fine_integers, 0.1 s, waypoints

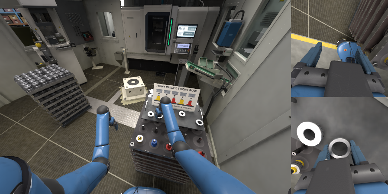R 655 -84 199, 16 8 -98, 47 -88 0, 56. L 519 323 178, 0 0 -100, 0 -100 0, 94. Base. Camera 114 6 911, 74 5 -67, 7 -100 0
65522,-8384,19878,-29941,-7477,-2753,5649,51932,32293,17766,31415,1,-11,9400,0,0,0

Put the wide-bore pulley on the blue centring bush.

63920,-8113,20852,-29942,-7480,-2788,4412,51934,32299,17763,31416,1,-5,9400,-4,0,1
